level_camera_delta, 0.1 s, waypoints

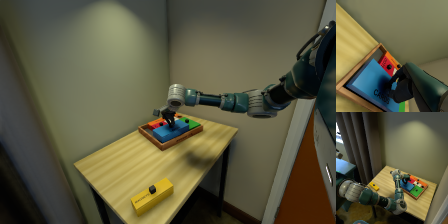R -6 359 697, 22 95 23, -59 -6 81, 4, tips 15 31 124, 16 57 126, 6 43 69, -9 40 62, -20 38 57. Base. Camera 1211, -2 39 92, 100 6 0

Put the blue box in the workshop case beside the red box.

R499519498500500500496t501512497i502488496m500500500r500500500l501501500 B500500500
